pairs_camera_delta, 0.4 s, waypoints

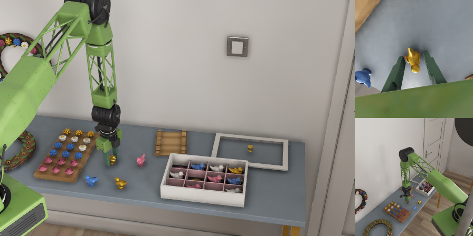R -275 181 2110, 2 83 56, 56 -47 68, 44. Base. Camera 1339, -2 -83 -56

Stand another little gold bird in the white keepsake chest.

position x=+0 y=-1 z=+0 rotation rx=+0.1 ry=-0.2 rz=-0.1 grip=-24 | base forward=+0 left=+0 turn_left=+0.0
